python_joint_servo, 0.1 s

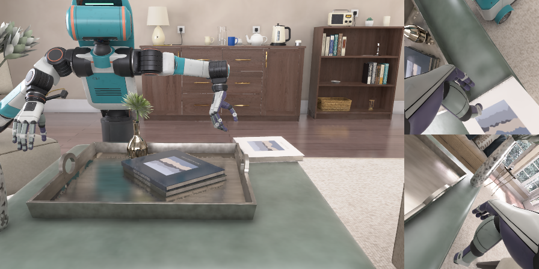R joints 65 38 -39 133 30 -105 54, 576 -132 576, 0 0 -100, 100 0 0, 93, tips 15 -10 122, 21 103 119, 4 105 123, -13 105 119, -28 102 98. L joints 131 129 -100 134 79 -86 -76, 307 528 582, 6 66 -75, -23 74 63, 44, tips 15 -18 122, 21 -77 123, 4 -77 123, -13 -78 120, -28 -83 106. Torso joints 15. Camera 1733 437 912, -97 -1 -26, -1 100 0
right.servo_j([1.138, 0.656, -0.677, 2.313, 0.530, -1.836, 0.935])
right.gripper.move(0.093)
right.move_thumb(0.015, -0.010, 0.122)
right.move_index(0.021, 0.103, 0.119)
right.move_middle(0.004, 0.105, 0.123)
right.move_ring(-0.013, 0.105, 0.119)
right.move_little(-0.028, 0.102, 0.098)
left.servo_j([2.283, 2.251, -1.745, 2.342, 1.373, -1.503, -1.332])
left.gripper.move(0.044)
left.move_thumb(0.015, -0.018, 0.122)
left.move_index(0.021, -0.077, 0.123)
left.move_middle(0.004, -0.077, 0.123)
left.move_ring(-0.013, -0.078, 0.120)
left.move_little(-0.028, -0.083, 0.106)
torso.move(0.015)

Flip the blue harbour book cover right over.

right.servo_j([1.135, 0.656, -0.678, 2.312, 0.528, -1.834, 0.934])
left.servo_j([2.297, 2.217, -1.752, 2.323, 1.414, -1.482, -1.274])
left.move_ring(-0.013, -0.078, 0.119)
left.move_little(-0.028, -0.081, 0.107)
